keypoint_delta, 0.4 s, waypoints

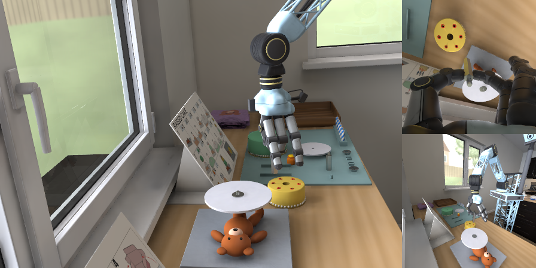R 166 424 1101, 0 100 -5, 21 -5 -98, 12, tips 0 -20 157, 30 95 176, 0 15 160, -30 104 173. Camera 1398, -3 31 95, 100 9 0

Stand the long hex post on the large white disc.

R432479441500500487511501517t500506497i500500500m500490495r500505497
